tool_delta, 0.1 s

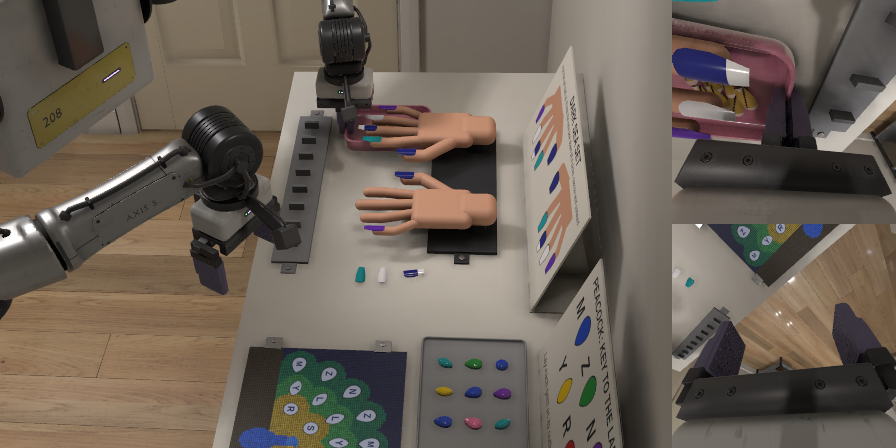R -178 957 1003, 0 100 0, -58 0 -81, 94. L -54 1207 1596, 0 100 0, -99 0 11, 3. Base. Camera 1232, -4 67 74, 100 6 0

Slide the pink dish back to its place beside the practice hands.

R500500500 L455499500500500503497 B500500500
